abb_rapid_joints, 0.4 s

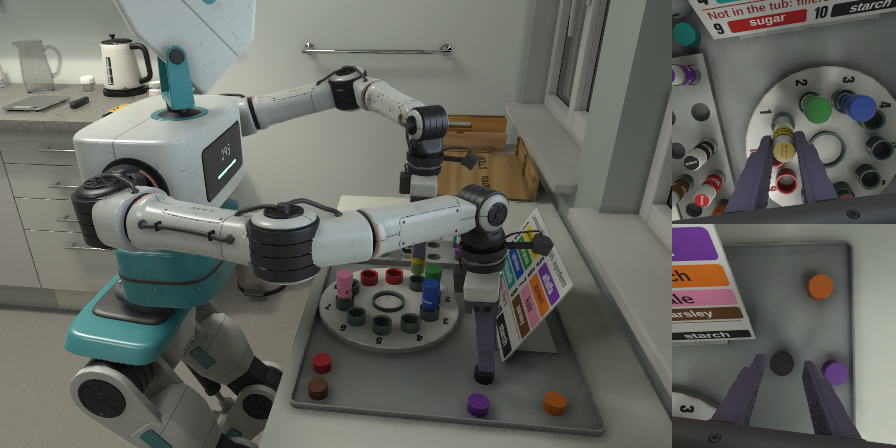R joints 94 23 -97 60 -90 81 -132, 631 -188 61, 14 -2 -99, -18 -98 0, 46. L joints 104 16 -100 77 -75 88 -121, 515 61 115, -1 -1 -100, 0 -100 1, 27. Torso joints 256. Base. Camera 490 -912 642, -13 89 -44, 99 14 -1
T_ROB_R: MoveAbsJ [94.2,23.3,-97.2,60.5,-90.0,81.5,-132.2], vmax, fine, tool0;
T_ROB_R: g_MoveTo 46.0;
T_ROB_L: MoveAbsJ [103.9,16.3,-99.5,76.7,-75.3,87.7,-120.9], vmax, fine, tool0;
T_ROB_L: g_MoveTo 26.5;
Set_torso [256.4];
Set_base [0.0,0.0,0.0];

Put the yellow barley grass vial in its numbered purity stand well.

T_ROB_R: MoveAbsJ [94.0,23.8,-97.2,61.2,-90.3,80.7,-132.4], vmax, fine, tool0;
T_ROB_L: MoveAbsJ [103.9,16.4,-99.5,76.8,-75.3,87.7,-121.0], vmax, fine, tool0;
T_ROB_L: g_MoveTo 20.7;
